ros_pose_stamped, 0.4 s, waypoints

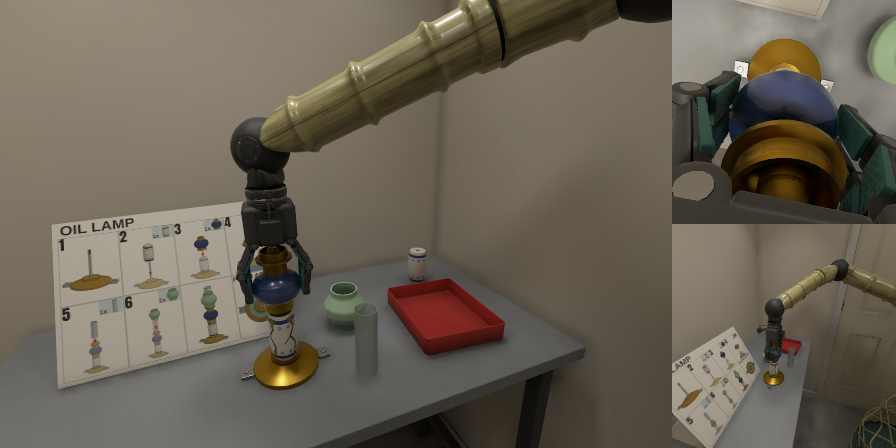R 840 -3 164, 1 0 -100, -15 -99 0, 80. Base. Camera 352 82 422, 88 -36 -30, -39 -92 -5
pose: {position: {x: 0.8398, y: -0.0028, z: 0.1642}, orientation: {x: -0.997, y: 0.077, z: -0.005, w: 0.001}}
gripper: {position: 0.0804}
base: {forward: 0.0000, left: 0.0000, turn_left: 0.000}

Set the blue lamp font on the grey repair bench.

pose: {position: {x: 0.8378, y: 0.0020, z: 0.1824}, orientation: {x: -0.997, y: 0.078, z: -0.004, w: 0.002}}
gripper: {position: 0.0742}
base: {forward: 0.0001, left: 0.0000, turn_left: 0.001}
